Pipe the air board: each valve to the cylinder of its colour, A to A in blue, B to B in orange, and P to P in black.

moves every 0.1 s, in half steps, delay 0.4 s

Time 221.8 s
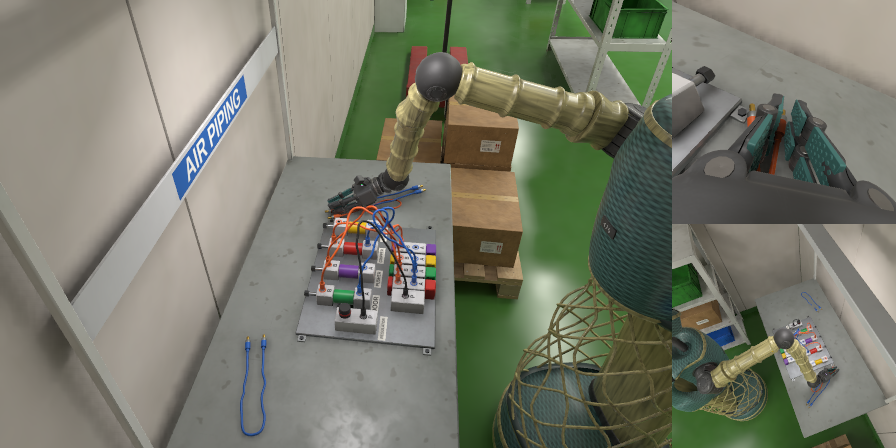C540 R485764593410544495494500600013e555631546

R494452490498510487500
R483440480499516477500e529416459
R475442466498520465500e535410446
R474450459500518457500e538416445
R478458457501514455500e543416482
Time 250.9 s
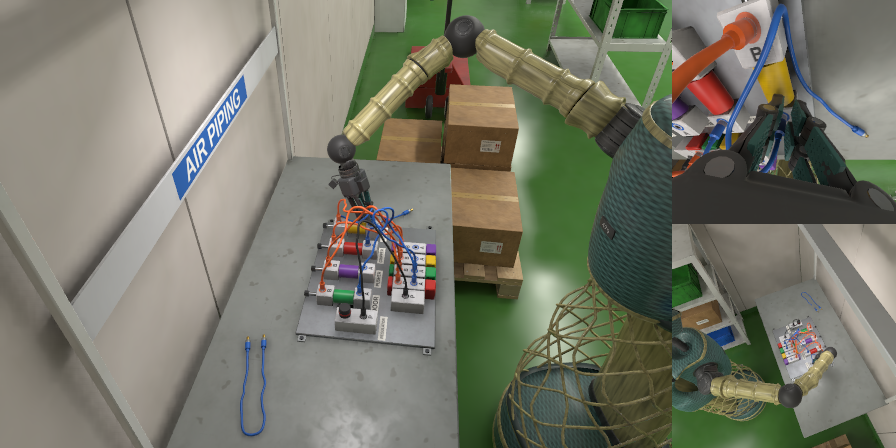C540 R510752564530593476563500578013e585633617

R500492500498500499537
hold
hold
R501502498
hold
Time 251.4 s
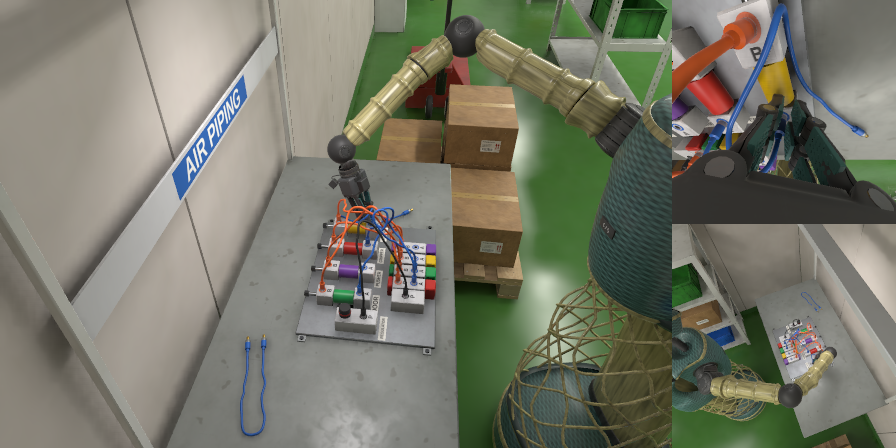C540 R510752564530593477563499578013e585632617

hold
R496486503502500501500
R487466511503498504500
R481450519505494512480
R483442523510488519500
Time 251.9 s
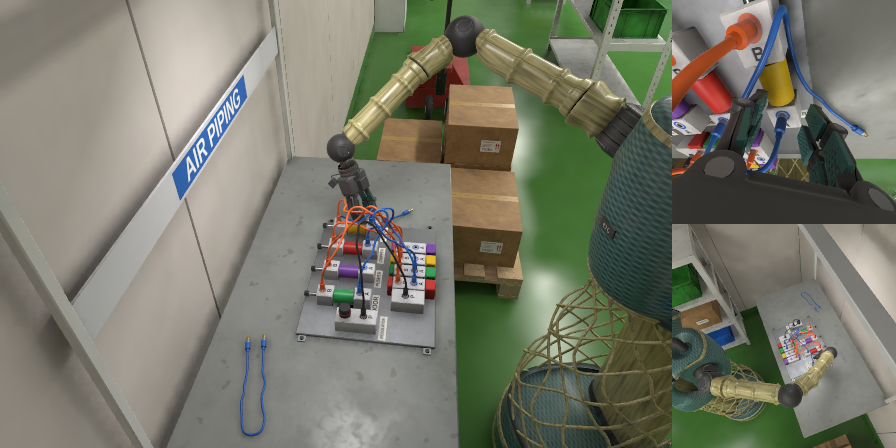C540 R510751564530592476563500578050e585632617

R498448526514478525500
R516464529515470531500
R534482529515462531500
R553500528517456527500
R566514526516450522500e556482539
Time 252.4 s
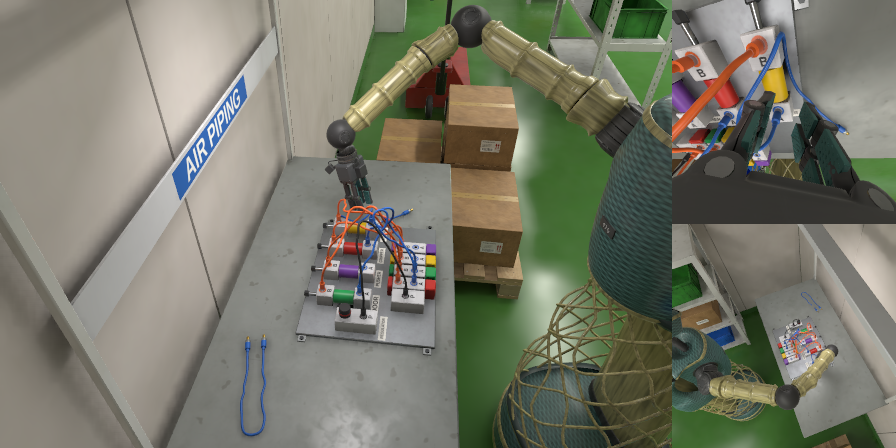C540 R506740569521596483557502582029e589626618

R574522523512446515500e555498545
R577530525509446509500e553508546
R579536526507444504500e552518548
R574540523503444499500
R562542519500446496500
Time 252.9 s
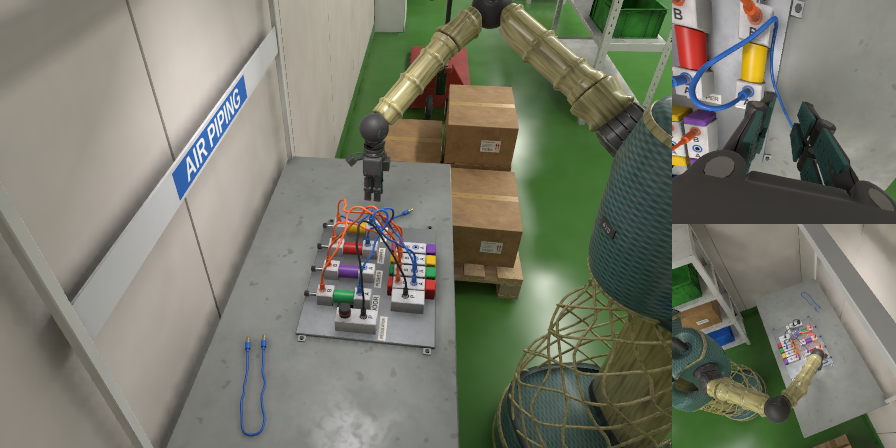C540 R519739577498600501518499598030e604616627

R546542515498450495500
R529542509498456495500e510532519
R516540504498466495500e497530510
R508540502498476495500
R503532499499486497500
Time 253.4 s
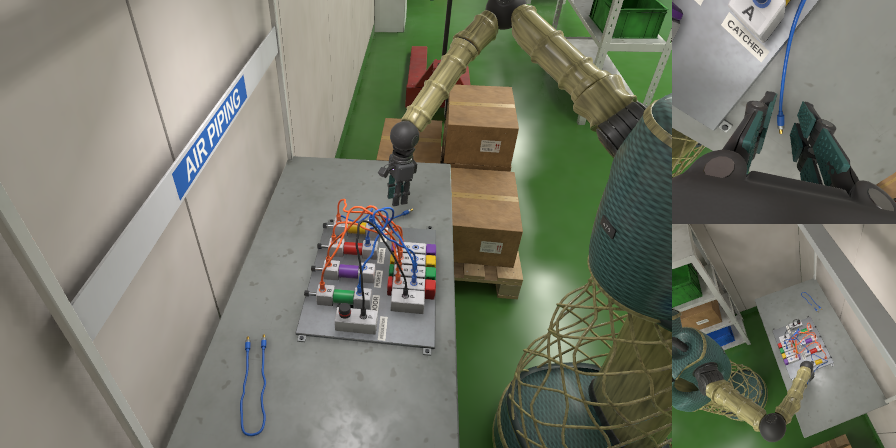C540 R539750583495600503466496594030e618621640

R501514498
hold
hold
hold
R498518504494500506500
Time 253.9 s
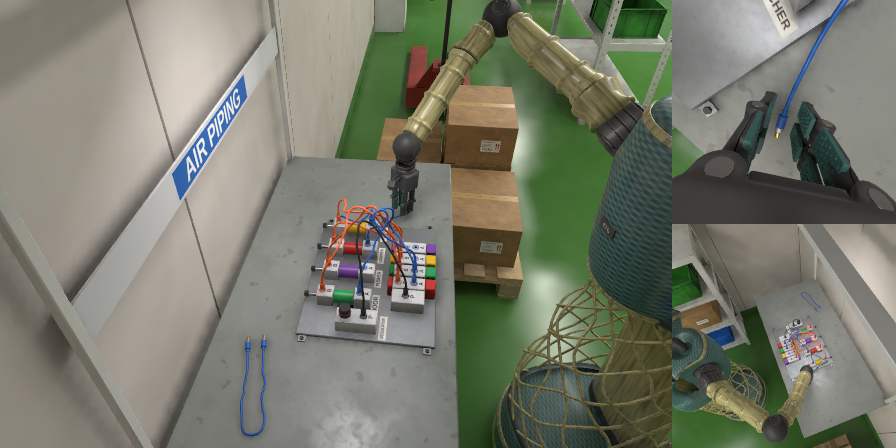C540 R542760584499600501444499583030e617628642

R497534505490500510500
R500536504
R502526501
R499516497499500502500e496512503
R500510496499502502470e502512505
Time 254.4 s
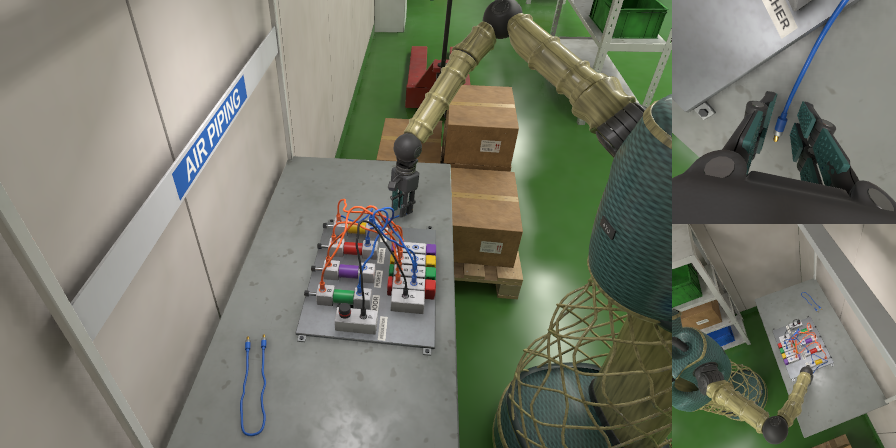C540 R542763585496600498444499583030e618629643

hold
R498510499499500502500
hold
R498504499
R500480500508506502500
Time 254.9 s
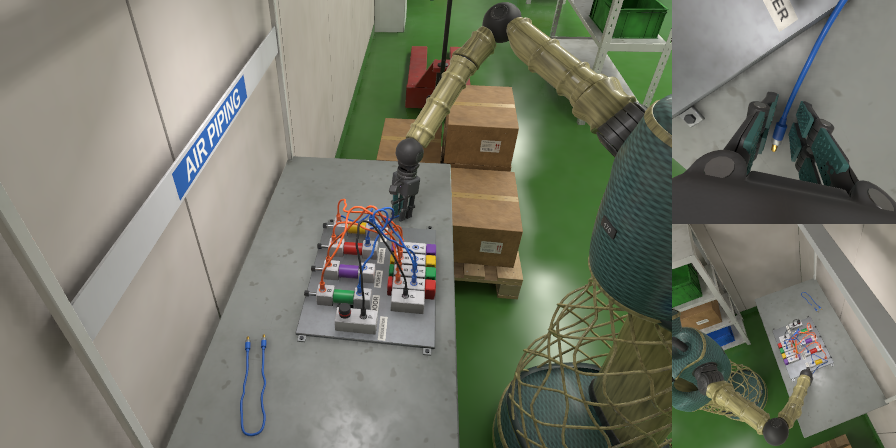C540 R542767585493600496444499583018e618633644

R501450498517512502500
R504422488528516503500e486428463
R510408476536522505500e473412445
R514396460538526509500e465398425
R519390447538526509500e462392410
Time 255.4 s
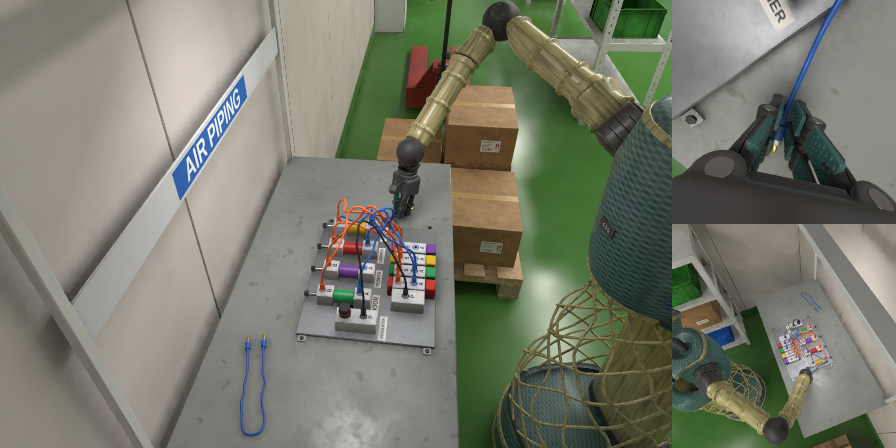C540 R541762585492600502448494585013e618628642

R524392438538526509500e454394390
R525402432540528510500e446406379
R523422431541530513500e437432376
R520442432539530516500e431446361
R517464434539532521500e425458347
